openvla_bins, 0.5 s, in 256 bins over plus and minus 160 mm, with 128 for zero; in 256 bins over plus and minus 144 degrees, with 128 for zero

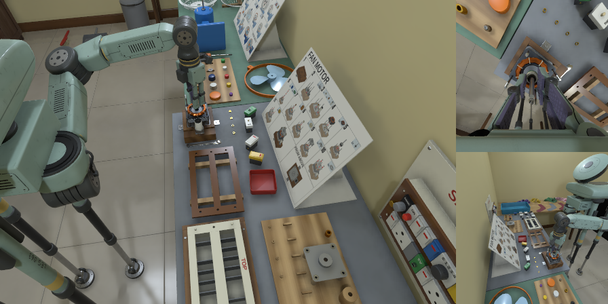R -112 -179 1028, 3 66 75, 69 53 -49, 21. Base. Camera 770, -4 -66 -75

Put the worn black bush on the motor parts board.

128 128 128 128 128 128 23 128 128 128
